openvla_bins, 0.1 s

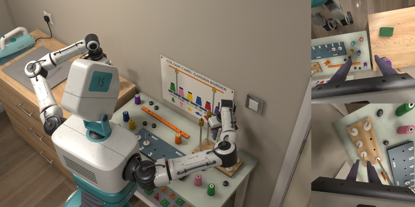R 316 165 1832, 0 59 81, -95 26 -19, 30. L -266 -118 1884, 11 66 74, -74 -44 50, 90. Base. Camera 1554, -6 -71 -70

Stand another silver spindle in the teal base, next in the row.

127 132 132 128 128 128 60 128 128 128 128 128 128 179 128 128 128
